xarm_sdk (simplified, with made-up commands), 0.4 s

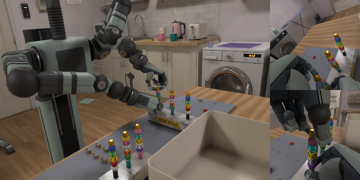R 540 107 67, -6 74 -67, 100 8 0, 0, tips 13 30 104, 13 48 105, 6 38 53, -8 36 47. L 543 107 140, 22 -14 -97, -53 -85 0, 6, tips 15 -23 90, 16 -47 92, 5 -37 63, -8 -34 55. Base. Camera 1003 -509 410, -65 69 -32, 74 67 -8
right.set_servo_cartesian([540.0, 107.2, 66.6, 180.0, -48.2, 94.5])
right.set_gripper_position(0)
right.move_thumb(13.3, 30.0, 103.9)
right.move_index(13.5, 47.8, 104.8)
right.move_middle(5.8, 37.6, 52.9)
right.move_ring(-8.3, 36.4, 47.3)
left.set_servo_cartesian([543.4, 106.6, 139.9, 180.0, -14.8, -32.1])
left.set_gripper_position(67)
left.move_thumb(14.5, -23.1, 90.4)
left.move_index(15.7, -47.5, 92.1)
left.move_middle(5.5, -36.8, 62.5)
left.move_ring(-8.1, -33.6, 55.2)
base.move(0.0, 0.0, 0.0)

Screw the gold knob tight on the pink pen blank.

right.set_servo_cartesian([540.6, 105.4, 66.6, 179.9, -48.1, 94.4])
right.move_thumb(12.0, 38.4, 101.3)
right.move_index(14.5, 40.2, 102.3)
right.move_middle(5.8, 37.9, 53.4)
right.move_ring(-8.3, 36.2, 47.8)
left.set_servo_cartesian([543.5, 106.4, 140.1, 180.0, -14.8, -32.1])
left.set_gripper_position(0)
left.move_thumb(15.1, -29.6, 88.4)
left.move_index(16.3, -42.2, 88.8)
left.move_middle(5.5, -36.8, 60.0)
left.move_ring(-8.1, -33.6, 53.2)
